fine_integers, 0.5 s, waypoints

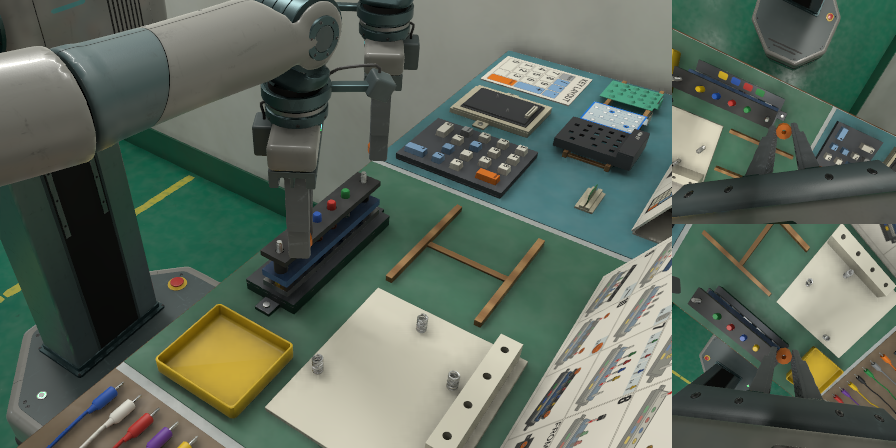R 541 -97 118, -1 0 -100, 51 -86 -1, 27. L 513 127 118, 0 0 -100, -51 86 0, 27. Base. Camera 904 -568 622, -43 65 -63, 83 56 0
54110,-9651,11775,-30241,-8337,153,2668,51344,12699,11816,8377,-30269,27,2665,0,0,0

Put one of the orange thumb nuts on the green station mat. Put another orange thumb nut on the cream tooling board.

63279,-10319,9427,-31364,-1883,-22,9,51606,18336,5496,2057,-31356,-24,0,-3,10,0
